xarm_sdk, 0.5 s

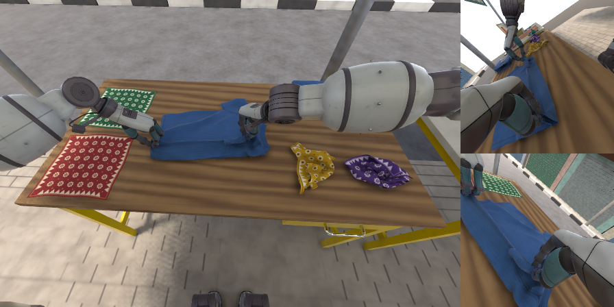R 640 -69 881, -1 -1 -100, 90 43 -1, 0, tips 22 51 151, 30 70 154, 6 65 152. L 614 302 861, 1 0 -100, -13 99 0, 0, tips 22 -52 150, 30 -70 154, 7 -66 152. Base. Head 0 56. Camera 197 0 1406, 56 0 -83, 0 -100 0
right.set_servo_cartesian([640.0, -68.8, 880.7, -179.4, 0.1, 115.4])
right.set_gripper_position(0)
right.move_thumb(22.1, 51.2, 151.2)
right.move_index(30.5, 70.2, 154.4)
right.move_middle(6.0, 65.3, 152.2)
left.set_servo_cartesian([613.6, 302.0, 861.0, 179.9, 0.6, -172.4])
left.set_gripper_position(0)
left.move_thumb(22.0, -52.4, 150.1)
left.move_index(29.8, -69.6, 153.6)
left.move_middle(6.5, -66.2, 151.7)
base.move(0.0, 0.0, 0.0)
head.move(-0.1, 56.0)

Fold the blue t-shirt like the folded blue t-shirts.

right.set_servo_cartesian([677.1, -68.7, 852.7, -179.7, 0.1, 115.4])
right.move_thumb(24.6, 72.0, 142.3)
right.move_index(29.2, 53.3, 147.1)
right.move_middle(6.3, 61.5, 150.4)
left.set_servo_cartesian([639.6, 303.1, 844.6, 179.8, 0.8, -172.4])
left.move_thumb(24.5, -69.3, 142.9)
left.move_index(29.7, -54.8, 147.5)
left.move_middle(6.7, -63.1, 150.3)
base.move(0.2, 0.0, 0.0)
